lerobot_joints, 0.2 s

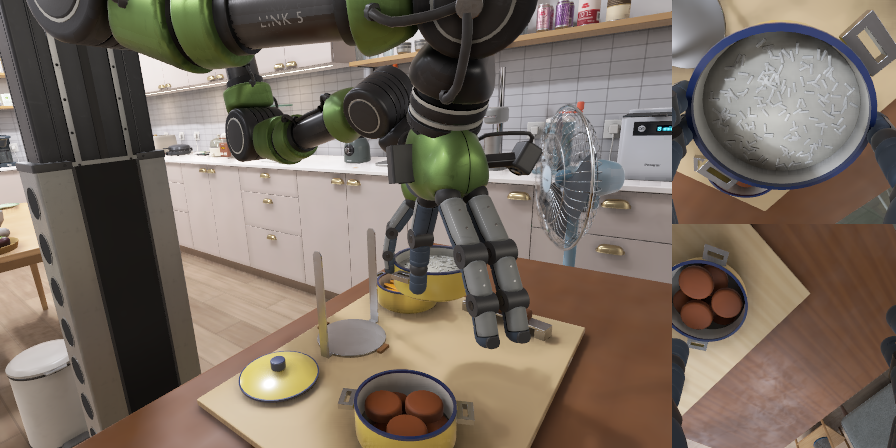R joints -17 51 37 24 -105 57, 688 -17 222, 14 -12 -98, 78 -59 19, 126, tips 0 -75 146, 12 74 147, -12 74 147. L joints -10 7 96 -27 -73 -136, 566 186 166, 1 0 -100, 84 54 1, 109, tips 0 62 147, 12 -63 148, -12 -64 148. Torso joints 812. Base. Camera 831 -320 383, -64 72 -27, 76 65 -6
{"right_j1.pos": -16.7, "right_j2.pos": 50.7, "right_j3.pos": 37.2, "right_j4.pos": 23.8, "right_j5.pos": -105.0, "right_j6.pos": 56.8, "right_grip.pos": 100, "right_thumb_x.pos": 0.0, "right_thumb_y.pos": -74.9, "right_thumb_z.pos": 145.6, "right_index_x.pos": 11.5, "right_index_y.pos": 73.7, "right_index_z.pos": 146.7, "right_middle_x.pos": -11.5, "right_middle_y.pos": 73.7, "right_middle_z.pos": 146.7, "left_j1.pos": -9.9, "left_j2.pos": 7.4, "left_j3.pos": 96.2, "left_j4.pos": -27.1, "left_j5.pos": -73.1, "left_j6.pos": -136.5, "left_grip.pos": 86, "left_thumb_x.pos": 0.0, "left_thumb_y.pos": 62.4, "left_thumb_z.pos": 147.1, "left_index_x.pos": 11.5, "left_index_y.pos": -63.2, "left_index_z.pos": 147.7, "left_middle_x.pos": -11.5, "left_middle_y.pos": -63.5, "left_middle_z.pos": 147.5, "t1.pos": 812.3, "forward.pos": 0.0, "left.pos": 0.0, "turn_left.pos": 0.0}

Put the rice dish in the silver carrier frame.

{"right_j1.pos": -17.6, "right_j2.pos": 42.3, "right_j3.pos": 48.2, "right_j4.pos": 29.3, "right_j5.pos": -95.3, "right_j6.pos": 79.0, "right_grip.pos": 100, "right_thumb_x.pos": 0.0, "right_thumb_y.pos": -74.8, "right_thumb_z.pos": 145.6, "right_index_x.pos": 11.5, "right_index_y.pos": 73.6, "right_index_z.pos": 146.8, "right_middle_x.pos": -11.5, "right_middle_y.pos": 73.6, "right_middle_z.pos": 146.8, "left_j1.pos": -15.5, "left_j2.pos": 2.0, "left_j3.pos": 112.6, "left_j4.pos": -30.4, "left_j5.pos": -87.7, "left_j6.pos": -133.9, "left_grip.pos": 75, "left_thumb_x.pos": 0.0, "left_thumb_y.pos": 42.5, "left_thumb_z.pos": 149.4, "left_index_x.pos": 11.5, "left_index_y.pos": -45.6, "left_index_z.pos": 149.8, "left_middle_x.pos": -11.5, "left_middle_y.pos": -44.9, "left_middle_z.pos": 149.6, "t1.pos": 812.4, "forward.pos": 0.0, "left.pos": 0.1, "turn_left.pos": 0.0}
